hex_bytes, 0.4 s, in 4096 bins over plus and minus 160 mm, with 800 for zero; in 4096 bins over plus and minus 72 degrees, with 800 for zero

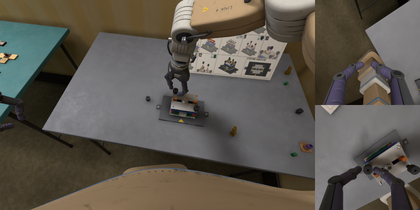R 76 514 369, 0 100 0, 67 0 -74, 27, tips 0 -22 146, 0 22 146. L -422 408 180, 0 100 -1, 63 0 78, 16, tips 0 17 146, 0 -16 146. Base. Head -5 60. Camera 625, 0 87 50, 100 0 0

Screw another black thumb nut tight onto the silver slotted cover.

8058007FC7F97FC2ABDBB80083C7FD8007D1801800800800800800800DF4800800800800800800800800800800800
